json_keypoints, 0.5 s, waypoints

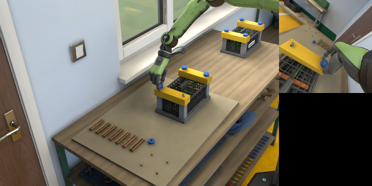R 368 -629 170, 0 0 -100, 100 3 0, 18, tips 6 24 124, 25 69 126, 6 45 70, -10 42 61. Base. Camera 1449 209 1037, -62 -56 -55, -64 77 -6
{"arm": {"points": [367.6, -628.6, 290.0, 348.5, -629.4, 170.0, 386.6, -628.3, 170.0], "thumb": [6.4, 23.9, 124.4], "index": [24.8, 69.3, 126.5], "middle": [6.2, 44.9, 69.8], "ring": [-9.8, 41.8, 61.3]}, "base": [0.0, 0.0, 0.000]}

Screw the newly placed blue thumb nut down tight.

{"arm": {"points": [367.6, -628.2, 290.1, 357.4, -628.8, 170.2, 377.4, -628.2, 170.1], "thumb": [9.4, 42.2, 123.6], "index": [24.9, 48.7, 122.6], "middle": [6.2, 44.8, 68.9], "ring": [-9.8, 41.8, 61.0]}}
